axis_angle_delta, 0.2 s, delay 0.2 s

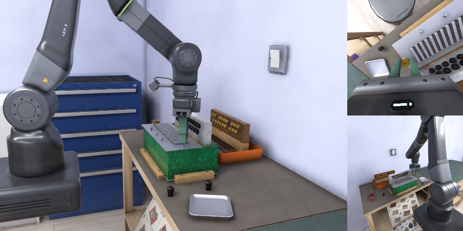R 455 -122 129, 0 0 -100, 48 88 0, 23. Base. Camera 161 -893 387, 32 92 -23, 95 -32 1

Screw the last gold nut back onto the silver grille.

position: -0.1 0.0 -0.9; rotation: -0.72 -0.69 0.05 0.2; gripper: 0.0
